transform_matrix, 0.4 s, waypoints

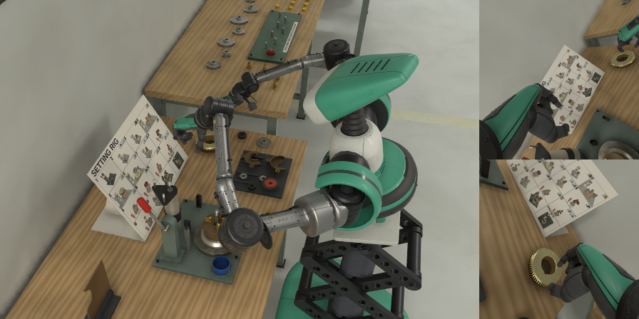R 570 -297 77, 13 -6 -99, 84 54 8, 23, tips 15 20 124, 15 74 125, 6 43 74, -10 40 66, -21 39 59. L 529 102 325, 9 7 -99, -89 45 -5, 23, tips 15 -20 124, 15 -73 125, 6 -43 74, -10 -40 66, -21 -38 60. Base. Camera 87 1183 1321, 19 -71 -67, -96 -27 1
right matrix: -0.530 0.839 0.126 0.570 0.840 0.539 -0.056 -0.297 -0.115 0.077 -0.990 0.077; gripper: 0.023; thumb: 0.015 0.020 0.124; index: 0.015 0.074 0.125; middle: 0.006 0.043 0.074; ring: -0.010 0.040 0.066; little: -0.021 0.039 0.059
left matrix: -0.441 -0.893 0.091 0.529 -0.891 0.448 0.073 0.102 -0.106 -0.049 -0.993 0.325; gripper: 0.023; thumb: 0.015 -0.020 0.124; index: 0.015 -0.073 0.125; middle: 0.006 -0.043 0.074; ring: -0.010 -0.040 0.066; little: -0.021 -0.038 0.060
base: 0.000 0.000 0.000

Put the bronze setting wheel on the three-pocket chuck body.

right matrix: -0.847 0.460 0.266 0.584 0.483 0.875 0.024 -0.324 -0.222 0.149 -0.964 0.080; middle: 0.006 0.043 0.073; little: -0.022 0.039 0.059
left matrix: -0.704 -0.681 0.200 0.549 -0.688 0.724 0.045 0.008 -0.176 -0.107 -0.979 0.250; ring: -0.010 -0.039 0.065
base: 0.000 0.000 0.001
